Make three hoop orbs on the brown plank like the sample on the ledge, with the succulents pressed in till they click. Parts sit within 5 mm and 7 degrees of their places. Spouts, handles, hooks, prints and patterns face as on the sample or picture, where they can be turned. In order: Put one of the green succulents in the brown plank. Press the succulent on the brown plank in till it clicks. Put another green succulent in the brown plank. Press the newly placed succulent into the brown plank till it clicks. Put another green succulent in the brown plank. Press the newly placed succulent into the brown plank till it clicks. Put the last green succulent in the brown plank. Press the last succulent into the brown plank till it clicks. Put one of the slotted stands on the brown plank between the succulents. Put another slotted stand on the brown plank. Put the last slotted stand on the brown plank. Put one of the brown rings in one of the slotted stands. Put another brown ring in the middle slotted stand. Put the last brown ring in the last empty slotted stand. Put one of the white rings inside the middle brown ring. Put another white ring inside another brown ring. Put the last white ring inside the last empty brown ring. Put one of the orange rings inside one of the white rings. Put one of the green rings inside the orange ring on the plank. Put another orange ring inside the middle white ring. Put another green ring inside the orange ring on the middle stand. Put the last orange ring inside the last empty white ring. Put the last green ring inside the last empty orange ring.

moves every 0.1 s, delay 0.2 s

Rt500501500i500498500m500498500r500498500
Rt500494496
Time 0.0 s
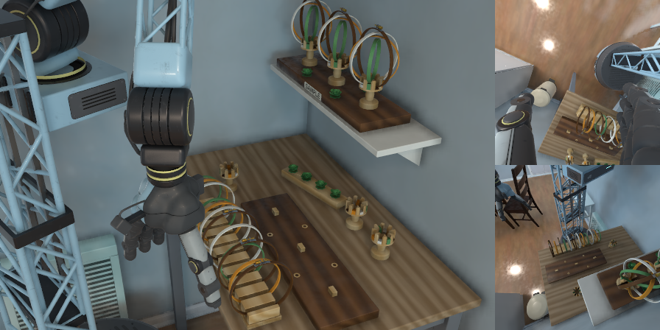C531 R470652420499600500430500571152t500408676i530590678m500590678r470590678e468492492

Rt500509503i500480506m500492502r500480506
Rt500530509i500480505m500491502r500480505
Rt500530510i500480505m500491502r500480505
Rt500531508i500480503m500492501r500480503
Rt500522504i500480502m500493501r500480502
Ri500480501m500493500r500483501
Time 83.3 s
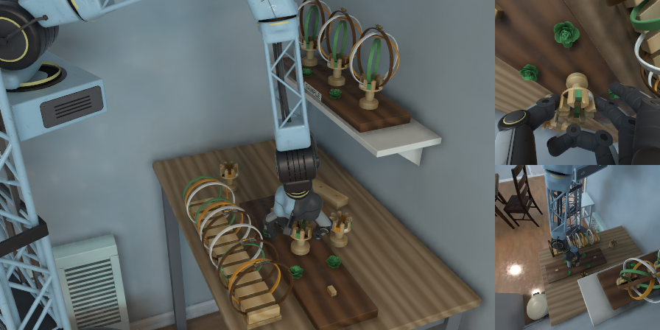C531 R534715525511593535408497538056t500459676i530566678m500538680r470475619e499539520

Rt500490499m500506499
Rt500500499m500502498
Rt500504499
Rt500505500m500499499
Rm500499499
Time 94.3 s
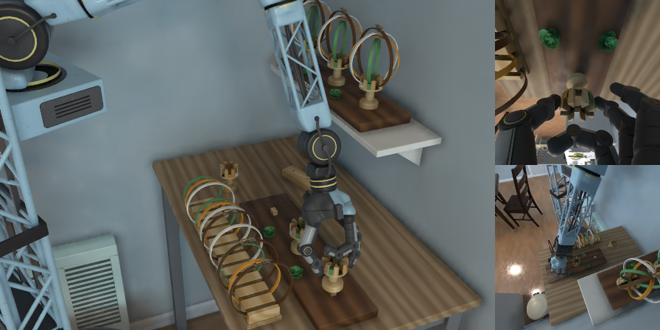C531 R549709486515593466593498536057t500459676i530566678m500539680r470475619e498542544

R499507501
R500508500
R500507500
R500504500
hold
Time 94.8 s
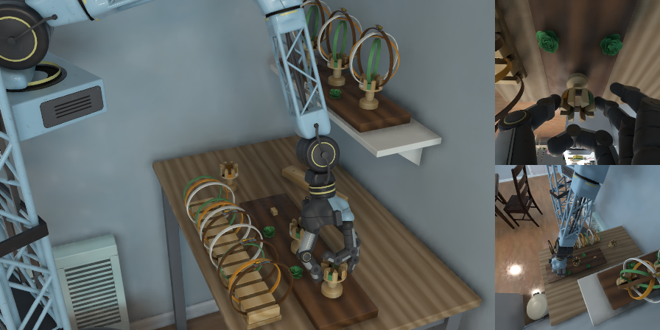C531 R549713486515593466593498537057t500459676i530566678m500539680r470475619e499545544

hold
hold
Rt500485500m500509500
Rt500483501
Rt500482501m500510501
Rt500490499m500505499
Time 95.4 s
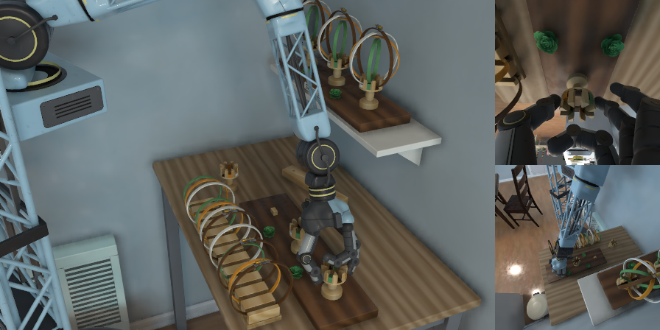C531 R549714486515593466593498537063t500455676i530566678m500542680r470475619e499546544

Rt500499499m500500498
Rt500504499m500500498
Rm500498499
hold
Rt500502500
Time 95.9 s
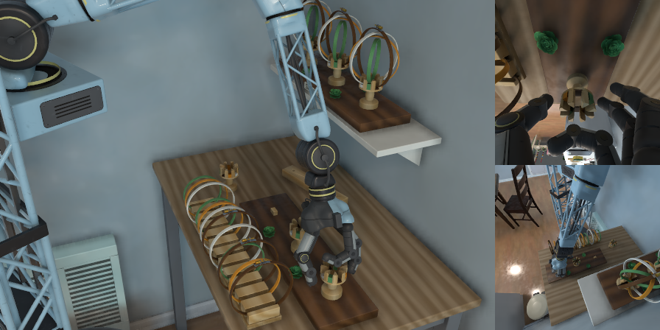C531 R549714486515593466593498537080t500444676i530566678m500548679r470475619e499546544

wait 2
R499495501
R499489502
R498480504
R497476506
R495476510501499500500
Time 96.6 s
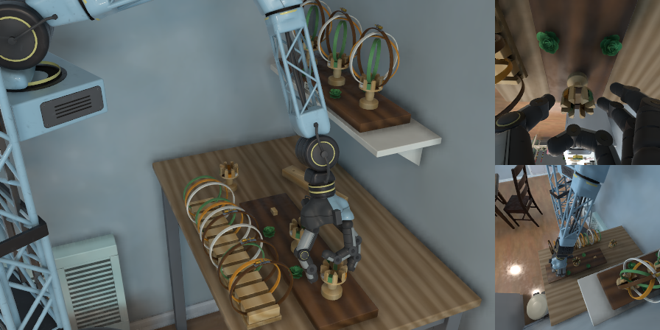C531 R549711487516593466593498537076t500447676i530566678m500546679r470475619e499545545

R493479514
R487484525501497501500
R481490537501496502500
R476493546502495502500
R475495549503495502500
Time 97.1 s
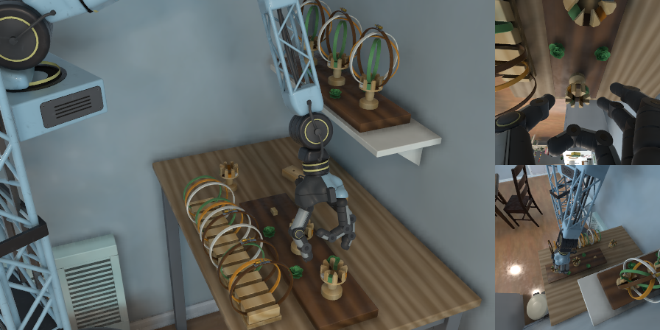C531 R545701495516593468592498540076t500447676i530566678m500546679r470475619e494533548

R474497550503494502500
R474499551502494502500
R474499551502494502500
R474498551502494502500
R473499550503494502500
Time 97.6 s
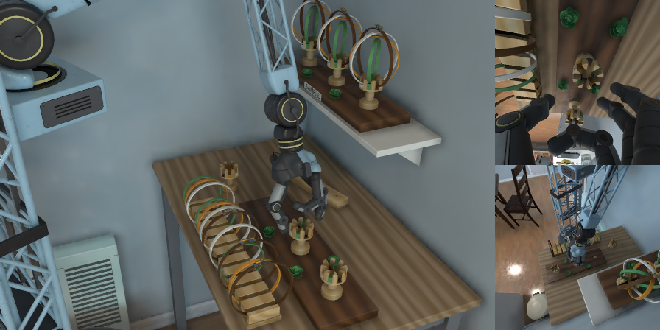C531 R532699520517595473587498548076t500447676i530566678m500546679r470475619e486527563

R474500551503494502500
R474501551503494502500
R474501550502494503500
R474501550502494503500
R474501551502494503500
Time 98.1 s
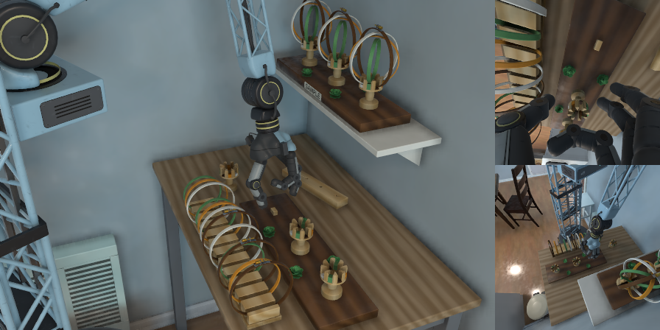C531 R519699546516596479582499557076t500447676i530566678m500546679r470475619e477522577

R473501551502494502500
R474501551502494502500
R473502551502493503500
R473502550502493503500
R473503549502494503500
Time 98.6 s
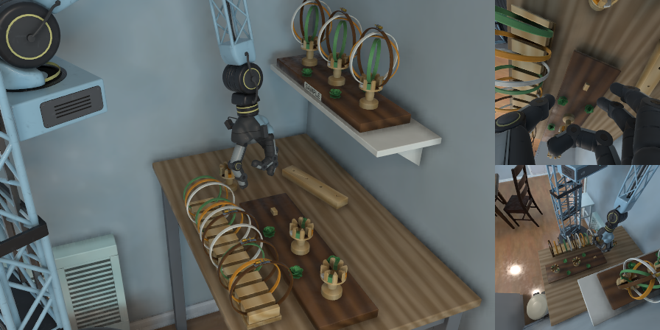C531 R505700571514598483575500566076t500447676i530566678m500546679r470475619e466521591

R473503550503494502500
R473504550503494502500
R473505549502494503500
R475507543502494503500
R479508536502495502500
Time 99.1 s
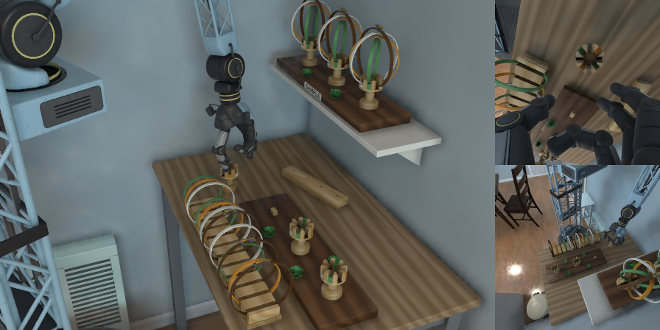C531 R492702596512599488567501574076t500447676i530566678m500546679r470475619e456521602

R487509524502497501500
R494509512501498501500
R498507504
hold
hold
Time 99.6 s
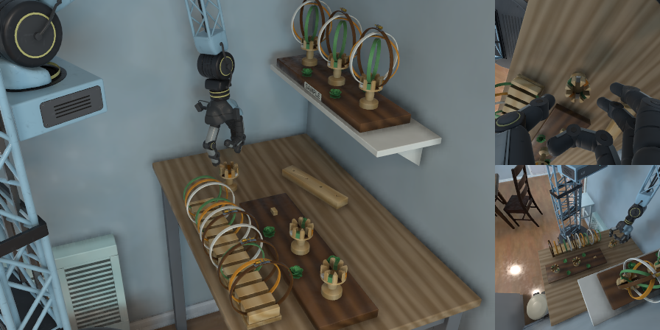C531 R484706610510599491562501578076t500447676i530566678m500546679r470475619e450524609

hold
R500504500
R501509500
R501515500500500499500
R501519500
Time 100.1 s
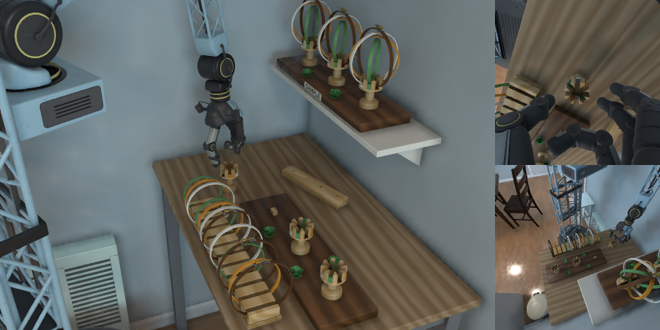C531 R484707610510599491562501578076t500447676i530566678m500546679r470475619e451525609

R501519499
R502516498
R502515498
R501514499
R500513499
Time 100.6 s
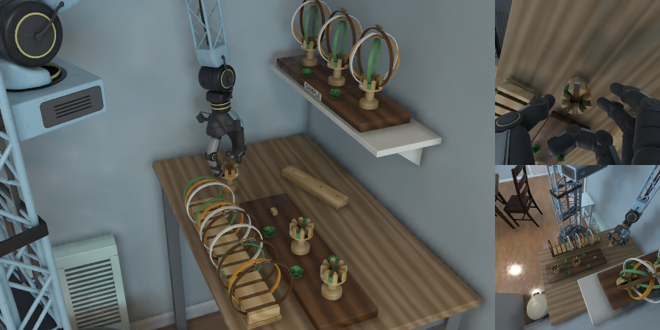C531 R485716610511599491562501578076t500447676i530566678m500546679r470475619e453533613

R501510500
R500506499
R500502500
hold
hold
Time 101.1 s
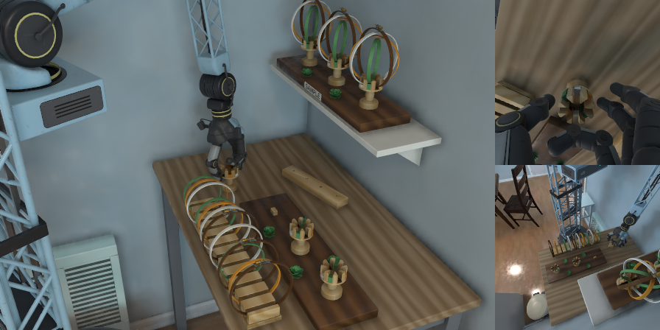C531 R485721609511599491562501578076t500447676i530566678m500546679r470475619e455538614

Rt500511500m500492500
hold
Rt500509500m500492500
Rm500493500
Rm500493500
Rt500503500m500492500
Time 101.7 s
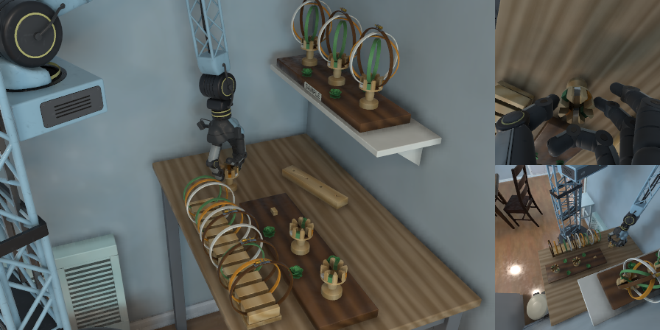C531 R485721609511599491562500578060t500456676i530566678m500539679r470475619e455538614

Rt500504500
Rt500505500
Rt500507499
Rt500508499
Rt500509498
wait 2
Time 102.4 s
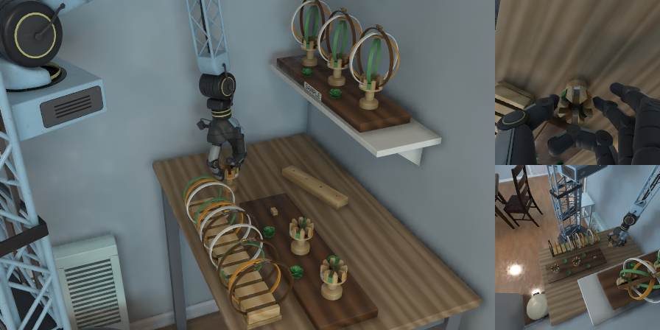C531 R485721609511599491562500578057t500457676i530566678m500537680r470475619e455538614

R500498500
R500494500
R500489500
R500486500
R500487499
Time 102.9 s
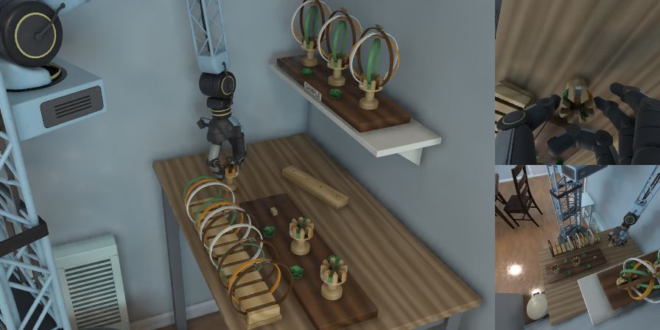C531 R485719610511599491562500578056t500458675i530566678m500538680r470475619e455537614

R500491499
R500496499
hold
hold
R502499498499498500500
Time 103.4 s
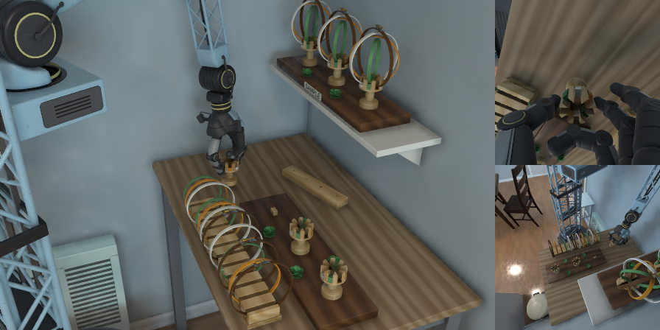C531 R485715609511599491562500578056t500458675i530566678m500538680r470475619e453533612

R504497494500495500500
R509495488500492500500
R513493482500489500500
R518492477500485500500
R520491474501482500500
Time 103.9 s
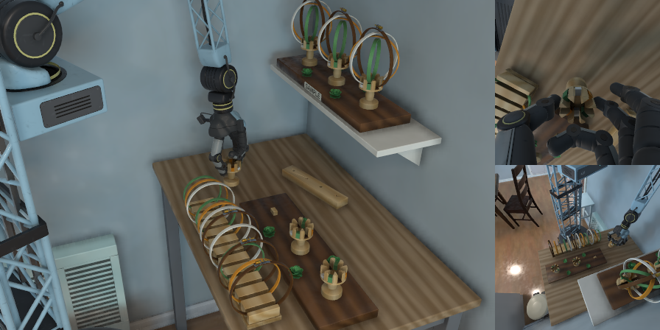C531 R487714606511599491556501583056t500458675i530566678m500538680r470475619e455532610

R521490471501481500500
R522490471501481500500
R521490471501481500500
R521491471501481500500
R521491471501481500500
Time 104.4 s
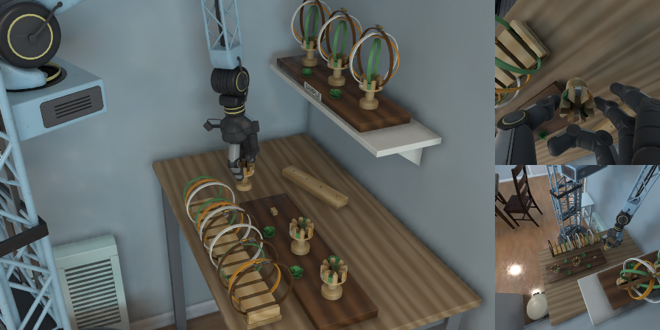C531 R498709593513599497527500596056t500458675i530566678m500538680r470475619e465527597

R522492471501481500500
R522492472501481500500
R522494471501481500500
R521495471501482500500
R521496471501482500500
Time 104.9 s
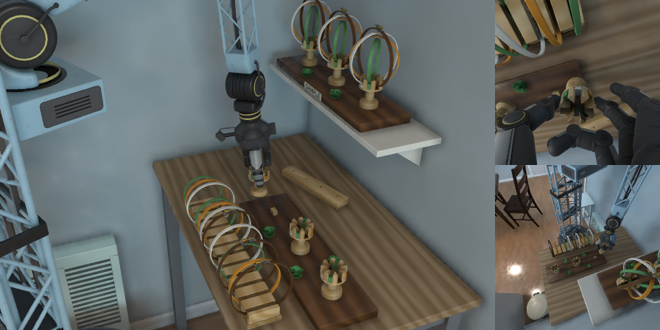C531 R508705579513599503493498600056t500458675i530566678m500538680r470475619e477523577

R519498476501484500500
R516502480501487500500
R510507487500491500500
R505509493500495500500
hold
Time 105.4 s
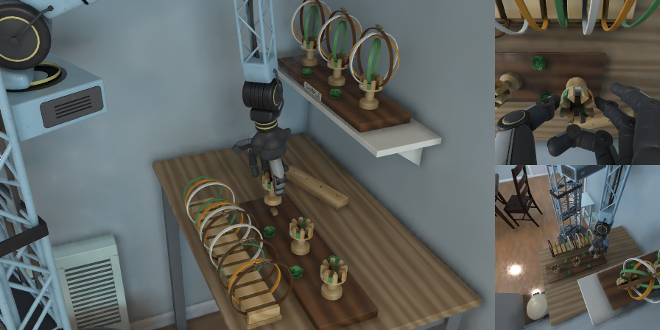C531 R518705567511599508466497594056t500458675i530566678m500538680r470475619e487522554

R500502500
hold
hold
R500504500
R499508499501500500500
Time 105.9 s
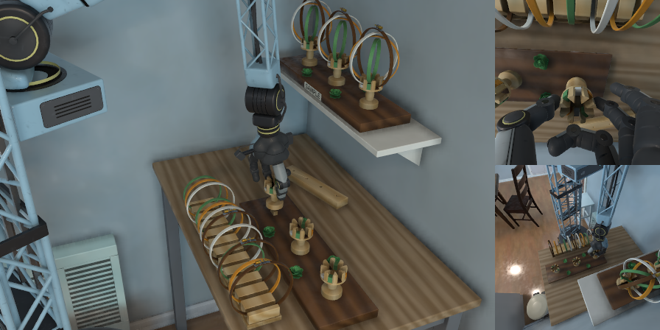C531 R518707566511599508464497593056t500458675i530566678m500538680r470475619e489525551

R499510499
R499509499
R499508500
R500507500
R500507501
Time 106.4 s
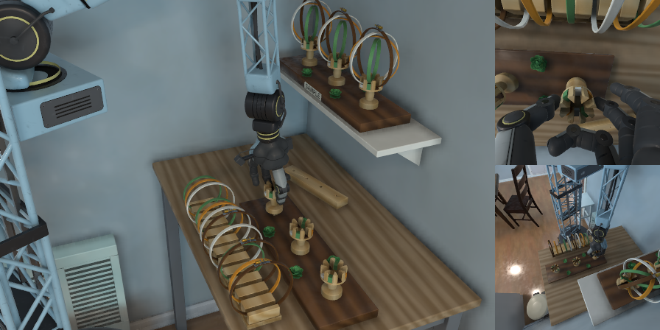C531 R518711566511599509464496593056t500458675i530566678m500538680r470475619e490528553

R500507500
hold
R500501500
hold
hold
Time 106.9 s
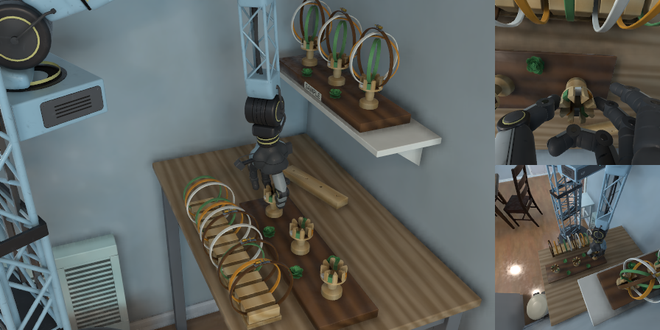C531 R518714566511599509464496593056t500458675i530566678m500538680r470475619e491531555

Rt500485500m500508500
Rt500483501m500509501
Rt500482501m500510501
Rt500492500m500505499
Rt500501500
Rt500504500
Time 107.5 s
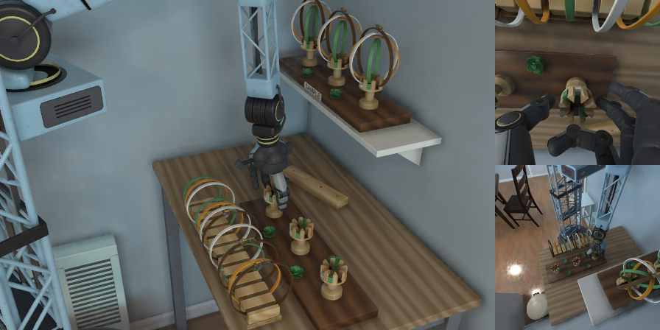C531 R518714566511599509464496593078t500445676i530566678m500546681r470475619e491531555

Rt500504500m500499499
Rt500503500m500499499
hold
hold
hold
R500499500
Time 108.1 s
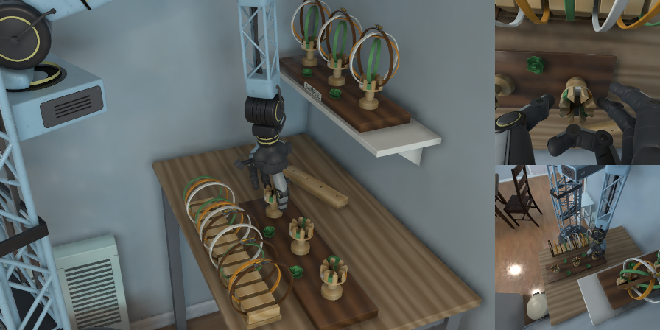C531 R518714566511599509464496593076t500447676i530566678m500546678r470475619e491531555

R500495500e500495499
R500488500e500488500
R500481500e500481500
R500476500e500476499
R500471500e499472496
R500472500e499472497
R499475500e500476499
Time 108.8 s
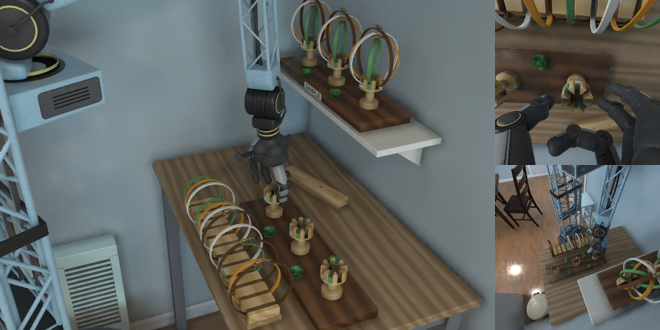C531 R518707566511599509464496593076t500447676i530566678m500546678r470475619e491524555

R499477500e500477500
R500478500e500478500
R500478500e500479500
R500478500e500478499
R500479500e500479500
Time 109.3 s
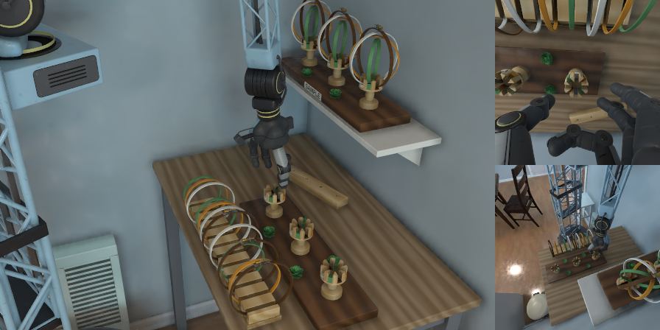C531 R518694566511599509464496593076t500447676i530566678m500547678r470475619e490511554

R500480500e501480500
R500479500e501479501
R500476500e500476500
R500477500e500477500
R500478500e500478500
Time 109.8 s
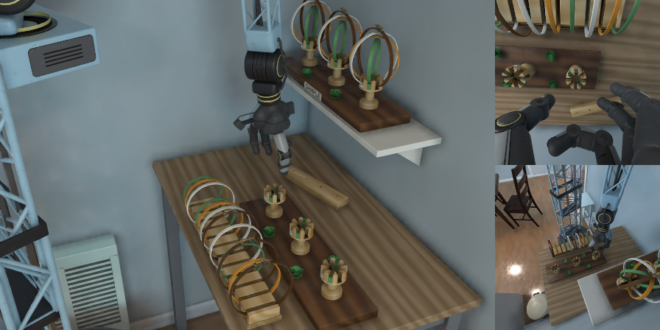C531 R518683566511599509464496593076t500447676i530566678m500547678r470475619e490500554

R500482500e501482502
R500487500e502487503
hold
hold
hold
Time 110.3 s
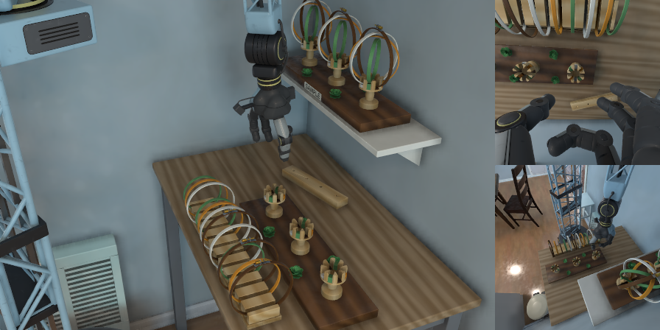C531 R518673566511599509464496593076t500447676i530566678m500547678r470475619e491490555

R500498500
hold
hold
Rt500514500i500490501m500492500
Rt500512501m500494501
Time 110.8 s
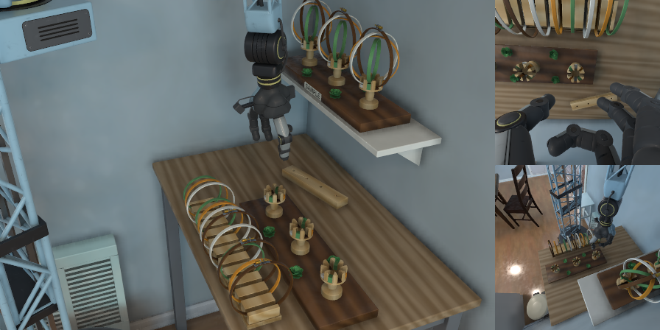C531 R518673566511599509464496593076t500447676i530566678m500547678r470475619e491490555

Rt500512501i500490501m500494501
Rt500511501i500490501m500494501
Rt500511500i500491500m500493500
Rt500512500i500491500m500493500
Rt500512499i500491500m500493500
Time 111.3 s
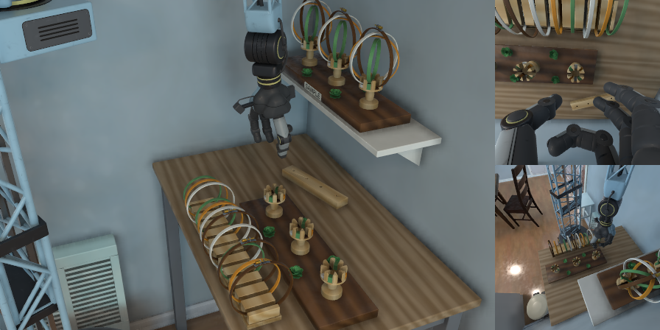C531 R518673566511599509464496593053t500461677i530553679m500538679r470475619e491490555

Rt500512499i500493501m500493500
Rt500510499i500493501m500493500
Ri500493500m500493499
Ri500492500m500493499
Ri500492500m500493499
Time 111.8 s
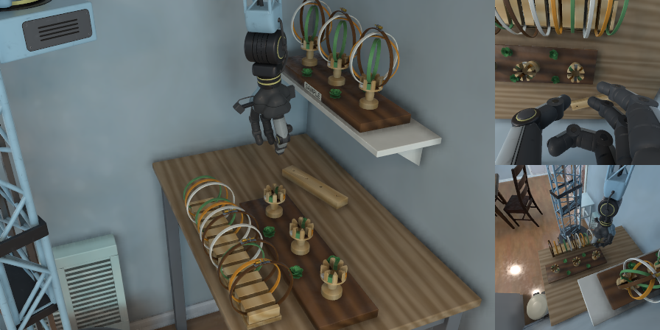C531 R518673566511599509464496593027t500477676i530542680m500528679r470475619e491490555

Ri500493500m500493499
R498500498i500487499
R495500494i500486499
R488501486500500499500i500487499m500499500
R481503476501500498500
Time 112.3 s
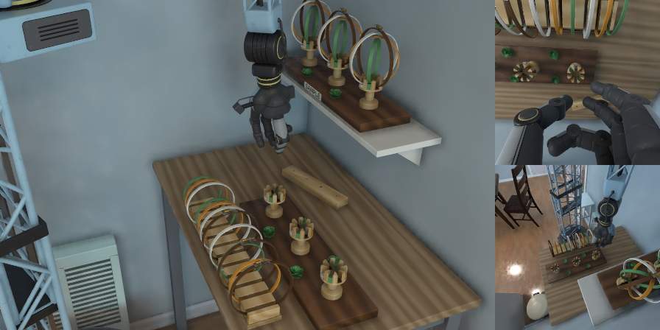C531 R518673565511599509464496593016t500479676i530529679m500519678r470475619e491490555

R472504467501500498500
R467504460500500497500
R465504456500500496500
R464505455500500496500
R463506455499501497500
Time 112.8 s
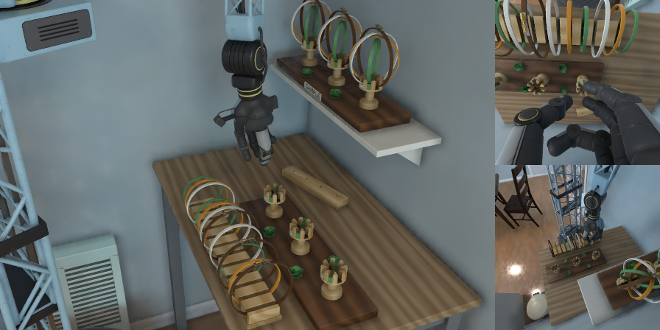C531 R506674550515598510463496593016t500479676i530518678m500519678r470475619e489491564

R464506454499501497500
R464509455499500496500
R464512455499500496500
R468517460499500496500e517545490
R476522466500500496500e517549486
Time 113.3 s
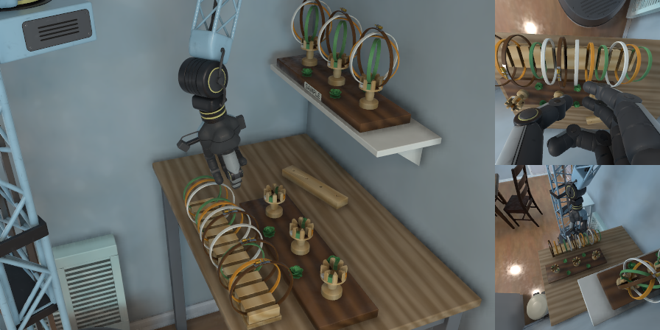C531 R488677527521597509464499593016t500479676i530518678m500519678r470475619e491504570

R485523477e512544489
R493520489e507530495
R499512498500500499500e503515499
R501505500e501506500
Re500502500
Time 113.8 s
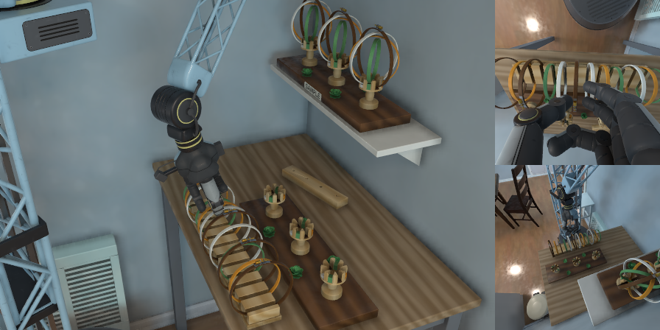C531 R479687515525596509463501593016t500479676i530518678m500519678r470475619e498525565

hold
hold
R501504501
R503508500500499500500
R505511500
R505512501
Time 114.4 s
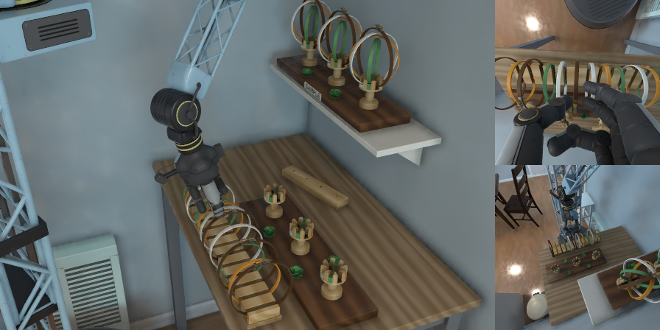C531 R480688515526596509463501593016t500479676i530518678m500519678r470475619e498527565

R504511502
R503509501
R502505500
hold
R500500500
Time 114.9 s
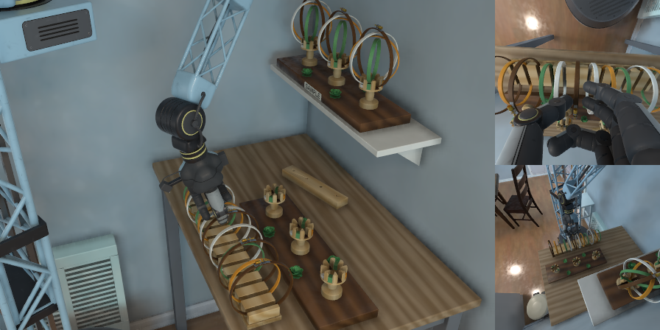C531 R482694516526596510462501593016t500479676i530518678m500519678r470475619e499532565

hold
hold
Rt500504500m500494499
hold
Rm500494499
Rm500494499
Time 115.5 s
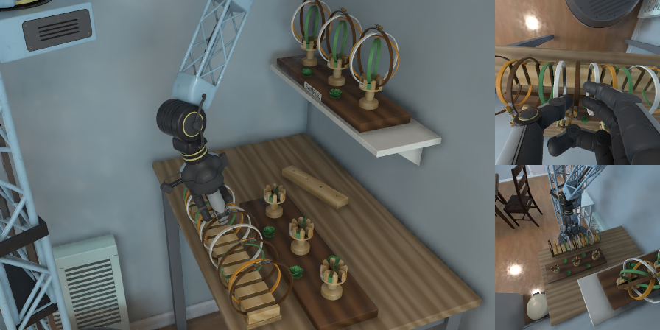C531 R482694515526596510463501593014t500480676i530518678m500518678r470475619e499532565

Rm500494498
Rt500502500m500493498
Rt500503499m500492497
Rt500505498
Rm500492497
Rt500507497
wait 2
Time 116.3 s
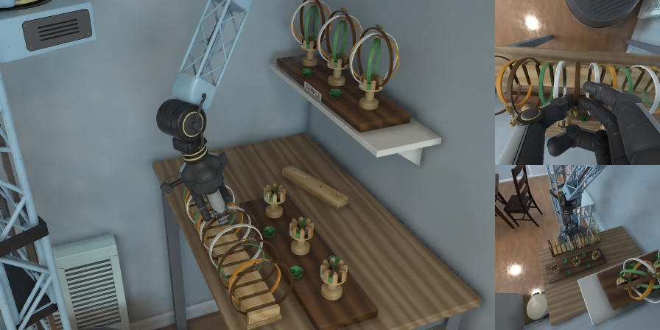C531 R482694515526596510463501593005t500482676i530518678m500511677r470475619e499532565

R500495500
R500489500
R500481500
R499478500
R499480500
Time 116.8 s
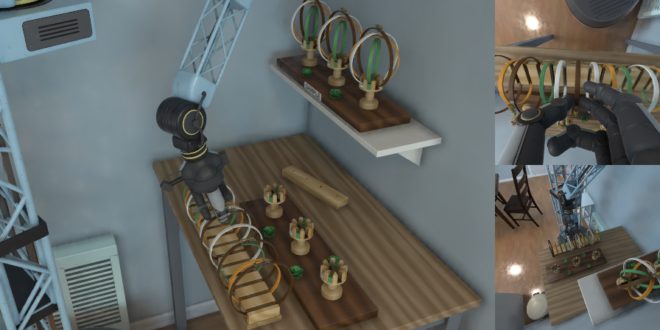C531 R482692515526596510463501593005t500483676i530518678m500511677r470475619e499530565

R500485500
R500491500
hold
hold
hold
